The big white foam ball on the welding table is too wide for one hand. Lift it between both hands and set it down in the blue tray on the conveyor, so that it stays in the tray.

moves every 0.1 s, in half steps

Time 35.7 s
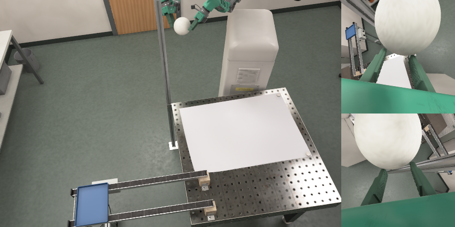C554 R481796650530576442469450419056e478818748 L508796640438575478532550580055e583803722

B496498498
B497498498
B498499499
hold
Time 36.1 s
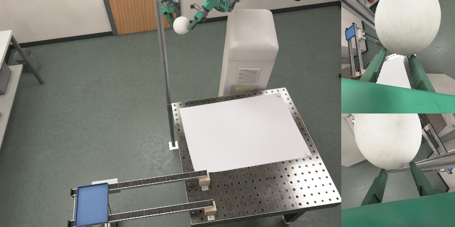C554 R480796651530576442468450419056e478818750 L507796641438575478532550580055e583803723

hold
B500498499
B501497499
B502496499
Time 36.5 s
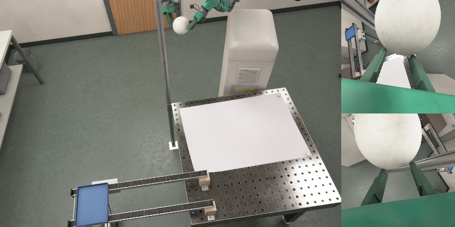C554 R479796652530576442468450419056e477818751 L506796641438575478532550580055e582803723

B502495498
B502493498
B503492497
B504492497
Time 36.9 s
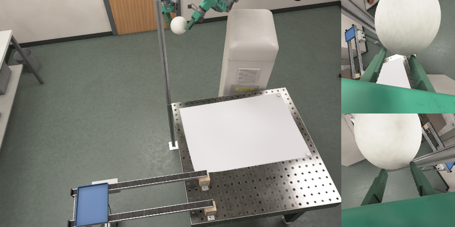C554 R475796652529576442467450419056e474818751 L502796642438575479533550580055e579803723

B504492497
B504491497
B504491497
B504491497
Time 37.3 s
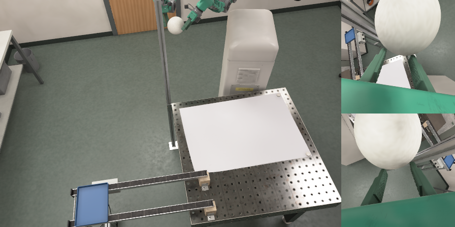C554 R470796653529576441467450420056e470818751 L497796642438575479534550580055e574803722

B503491497
B503492498
B503493498
B503494498
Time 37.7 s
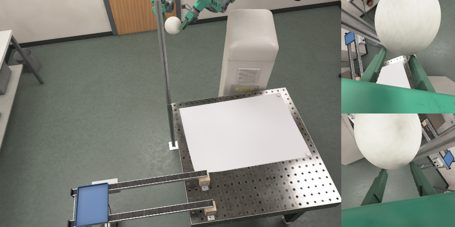C554 R465796653528576441466450420056e466818752 L491796642437575480534550579055e570803722

B502495498
B501496499
hold
hold
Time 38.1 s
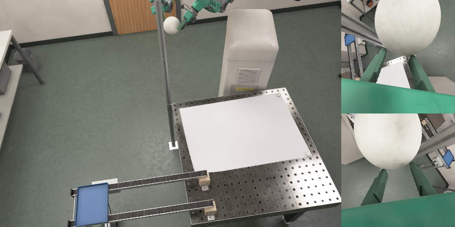C554 R463796654528576441466450420056e464818752 L490796642437575480535550579055e568803722

B501499499
B502497499
B502496499
B502495498
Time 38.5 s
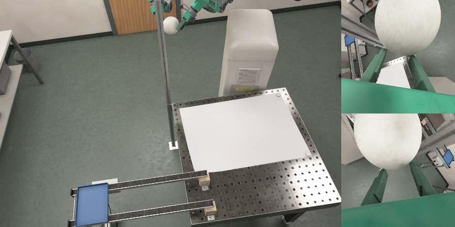C554 R462796654528576441466450420056e463818752 L488796642437575480535550579055e566803722

B503493498
B503492498
B503492497
B504491497
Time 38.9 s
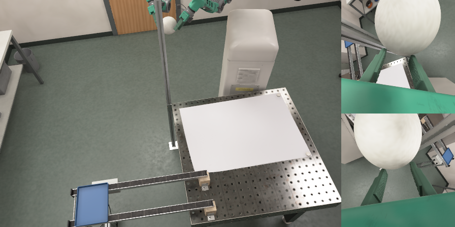C554 R457796654528576441465450420056e459818753 L483796643437575480535550579055e562803722

B504491497
B504491497
B504491497
B504491497
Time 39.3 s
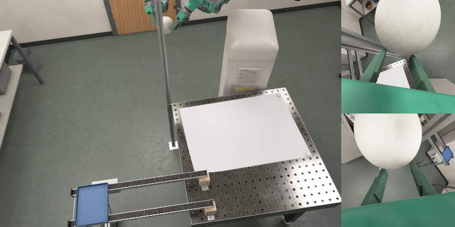C554 R452796655527576441464450421056e454818754 L478796643437575481536550579055e558803722

B503492497
B503493498
B502494498
B502495499
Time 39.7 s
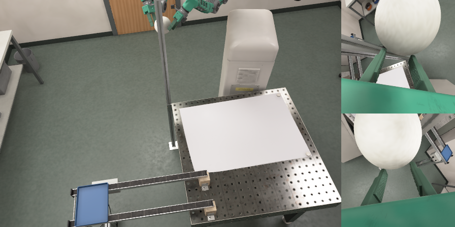C554 R447796656527576440464450421056e451818754 L473796644437575481537550578055e554803721

B501497499
B501498499
hold
B501499500
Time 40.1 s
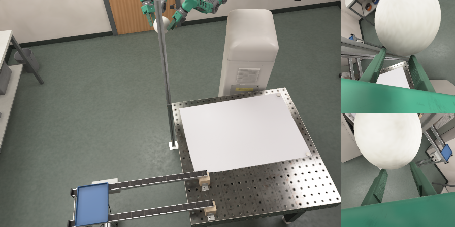C554 R446796656526576440464450421056e449818755 L472796644437575482537550578055e552803721

B501498499
B502496499
B502494498
B503493498
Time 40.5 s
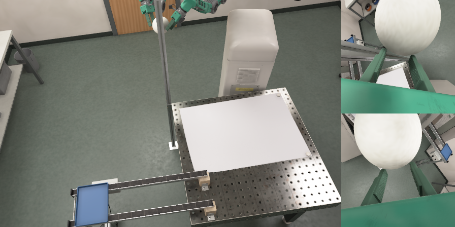C554 R444796656526576440463450421056e448818755 L470796644437575482537550578055e550803721

B503492497
B504491497
B504491497
B504491497
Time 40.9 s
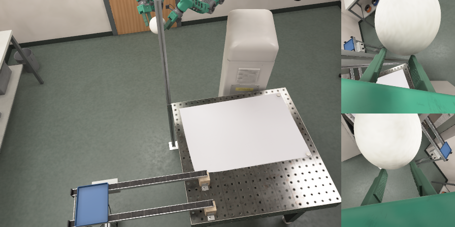C554 R438796657526576440463450422056e443818756 L464796645437575482538550578055e546803721

B504491497
B504491497
B503491497
B503492498
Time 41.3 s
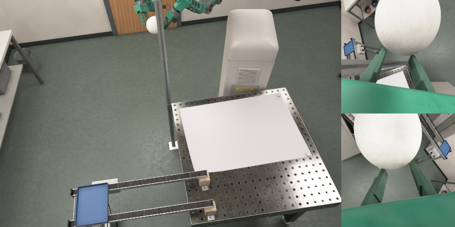C554 R433796658525576440462450422056e439818757 L458796645436575483539550577055e541803721

B503493498
B503495498
B502496498
B501497499
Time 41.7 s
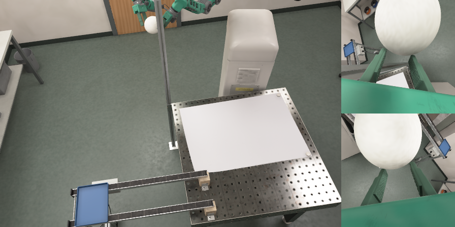C554 R430796658525576440461450422056e436818757 L455796646436575483539550577055e538803721

hold
hold
B501498500
B501497499
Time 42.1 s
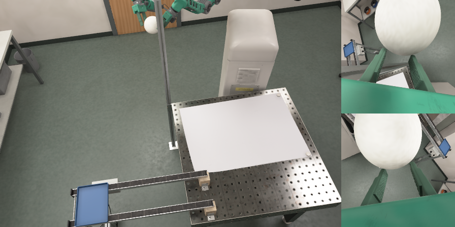C554 R429796658525576440461450422056e435818757 L455796646436575483539550577055e537803721

B502495498
B503494498
B503493498
B503492498
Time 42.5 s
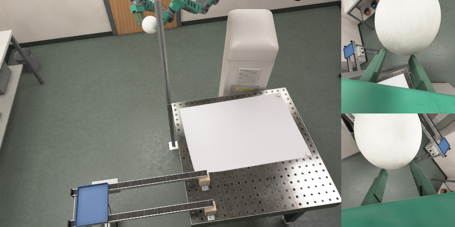C554 R425796659524576439461450422056e432818758 L451796646436575484540550577055e534803721

B503491497
B504491497
B504491497
B504491497
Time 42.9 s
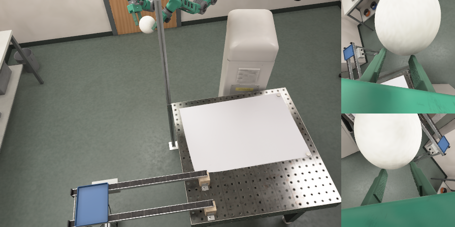C554 R420796660524576439460450423056e428818759 L445796647436575484540550577055e529803721

B504491497
B504492497
B503493497
B502493498
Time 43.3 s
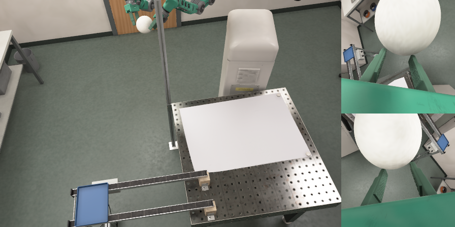C554 R415796661523576439460450423056e424818760 L441796648436575485541550576055e525803721

B502494499
B502496499
B501498499
hold
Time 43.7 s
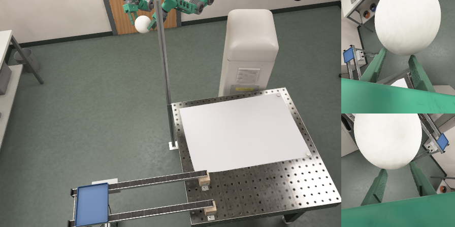C554 R413796662523576439459450423056e422818760 L438796648436575485541550576055e523803721

B501499500
B501498499
B501496499
B502495498
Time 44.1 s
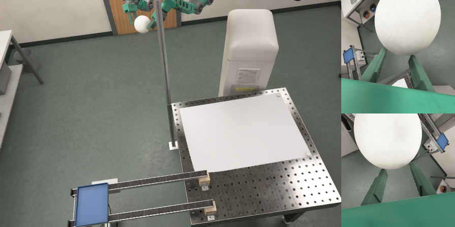C554 R412796662523576439459450423056e421818760 L437796649436575485541550576055e522803721

B503494498
B503493498
B503492498
B504491497
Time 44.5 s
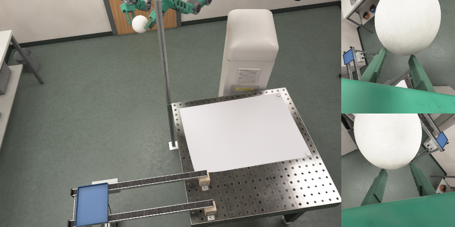C554 R407796663523576439459450424056e417818761 L432796649436575486542550576055e518803721

B504491497
B504491497
B504491497
B504491497
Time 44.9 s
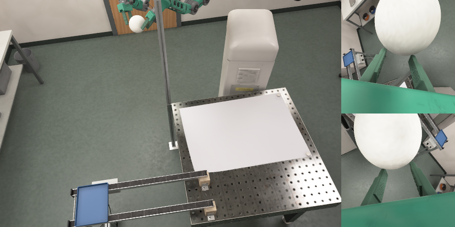C554 R402796664522576438458450424056e413818762 L427796650436575486543550575055e513803722

B503492497
B503493497
B503493498
B502495499
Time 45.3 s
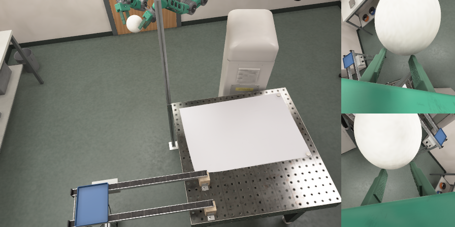C554 R397796665522576438457450424056e409818763 L422796651435575487543550575055e509803722

B501496499
hold
hold
B501499499
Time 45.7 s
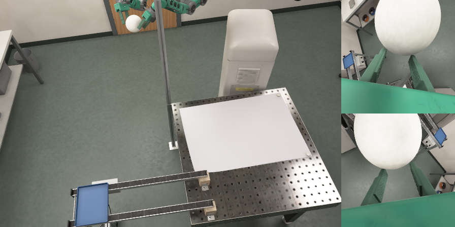C554 R396796665521576438457450424056e408818764 L421796651435575487543550575055e508803722

B502497499
B502496499
B502495498
B503493498
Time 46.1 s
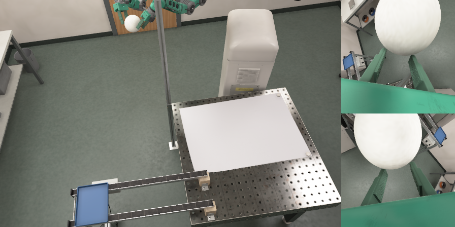C554 R394796666521576438457450425056e406818764 L418796652435575487544550575055e506803722

B503492498
B503492497
B504491497
B504491497
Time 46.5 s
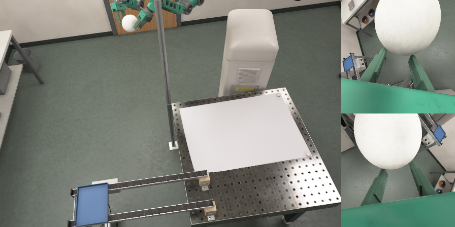C554 R389796667521576438456450425056e402818765 L413796653435575488544550574055e501803722

B504491497
B504491497
B504491497
B503492497
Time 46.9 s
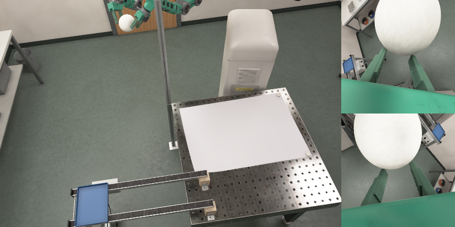C554 R384796668520576438456450425056e397818766 L408796654435575488545550574055e496803722

B502494498
B502495499
B502497499
hold
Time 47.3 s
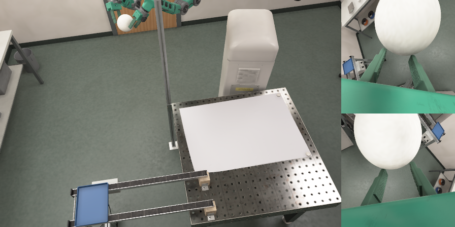C554 R381796669520576438455450426056e395818767 L405796654435575489545550574055e494803723

B500499500
hold
B502499501
B504499501
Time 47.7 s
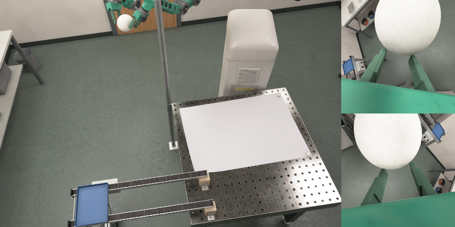C554 R381796669520576438455451426056e394818767 L405796654435575489545550574055e493803723

B505498502
B506497502
B507497503
B508497503
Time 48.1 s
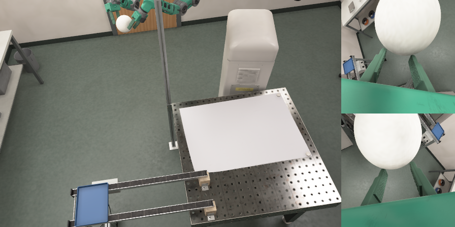C554 R379796667520576438456450425056e392818765 L404796652435575488545550574055e491803721

B509497503
B509497503
B509496504
B509496504
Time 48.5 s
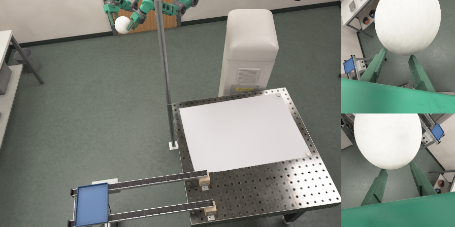C554 R377796663521576438457450425056e389818761 L402796649435575487544550575055e489803719

B510496504
B510496503
B509497503
B508497503
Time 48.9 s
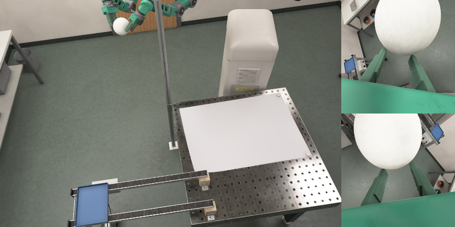C554 R374796659522576438457450424056e386818758 L399796645435575487543550575055e486803716

B507497503
B507497503
B506498503
B505498502
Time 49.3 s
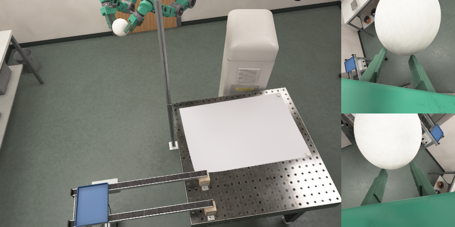C554 R373796656522576438458450424056e384818755 L398796643436575486542550575055e484803715

B504498501
hold
hold
B501500501
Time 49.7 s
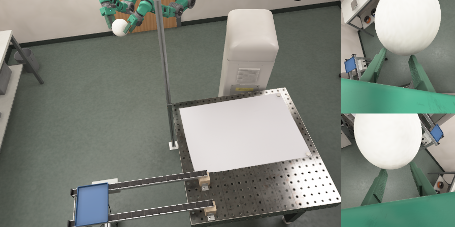C554 R373796656522576439458450424056e383818754 L398796642436575486542550576055e483803714

hold
B503499501
B504498502
B506498502
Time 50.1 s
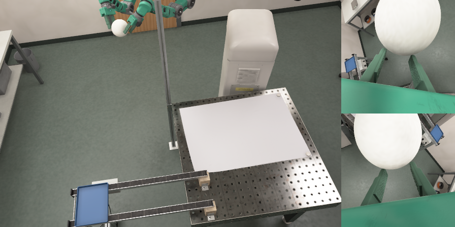C554 R372796654523576439459450424056e382818753 L397796641436575486542550576055e482803713

B506497502
B507497503
B508497503
B509497503
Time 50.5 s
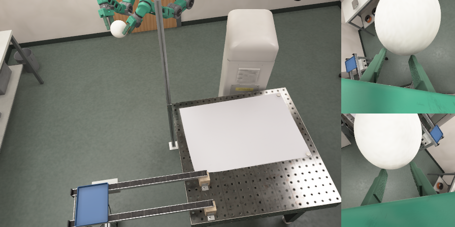C554 R370796651523576439459450423056e379818750 L396796638436575485541550576055e480803711

B509496504
B509496504
B510496504
B510497504
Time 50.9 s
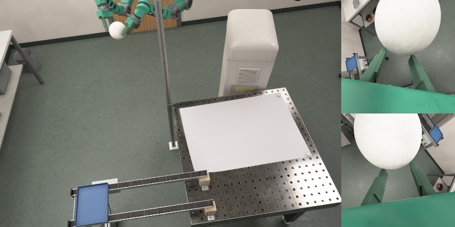C554 R368796648524576439460450423056e376818747 L394796635436575484540550577055e478803709

B509497504
B509496503
B508496503
B508497503
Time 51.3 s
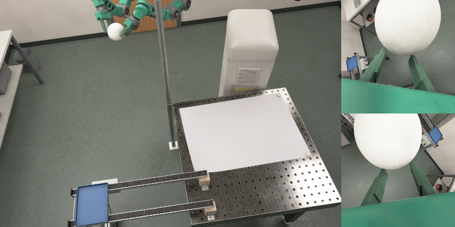C554 R366796644524576439461450422056e373818743 L392796631436575484539550577055e475803706

B507498503
B506498502
B505498502
B504498501
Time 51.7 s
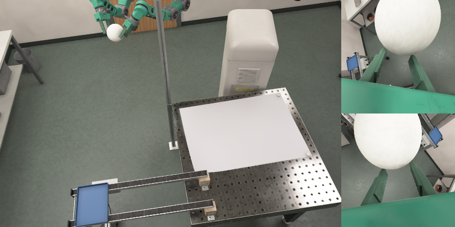C554 R365796642525576440461450422056e371818741 L391796629436575483539550577055e473803705

hold
hold
B501500501
B502499501
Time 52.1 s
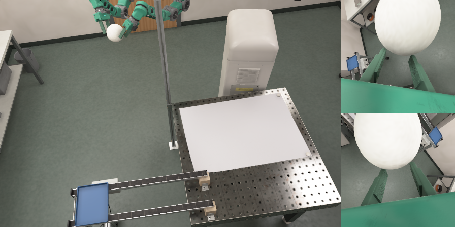C554 R365796641525576440462450422056e371818740 L391796629436575483539550577055e473803704

B503499501
B504498502
B505498502
B506498502
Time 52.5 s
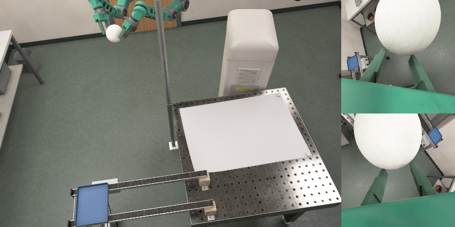C554 R364796640525576440462450422056e370818738 L390796627436575483538550577055e472803703

B507497503
B508497504
B509496504
B510496503
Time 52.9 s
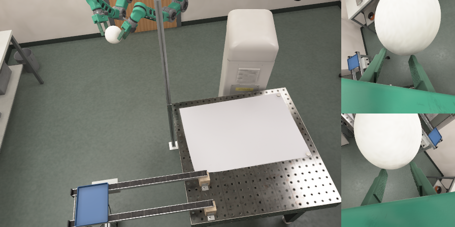C554 R363796636526576440463450422056e367818735 L388796624437575482538550578055e470803701

B510496503
B509497504
B509497504
B509496504
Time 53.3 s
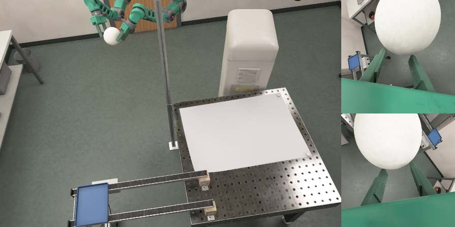C554 R361796632527576440464450421056e364818731 L387796620437575482537550578055e467803698

B509496503
B508497503
B507497503
B507497503
